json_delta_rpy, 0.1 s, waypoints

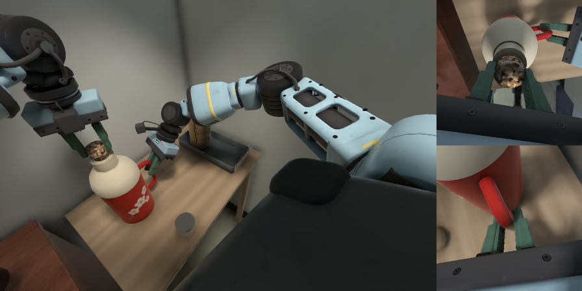R 597 -130 107, 0 65 -76, 100 0 0, 14. L 570 -36 292, 0 0 -100, -21 -98 0, 38. Base. Camera 177 -56 567, 53 -49 -70, -68 -73 0

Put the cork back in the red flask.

{"right": {"position": {"x": -0.3, "y": -0.3, "z": 0.4}, "rotation": {"roll": 0.4, "pitch": -0.4, "yaw": 0.1}, "grip": 0.00}, "left": {"position": {"x": -0.2, "y": 0.0, "z": -2.3}, "rotation": {"roll": 0.0, "pitch": 0.0, "yaw": -3.2}, "grip": 0.20}, "base": {"forward": 0.2, "left": -0.2, "turn_left": 0.0}}
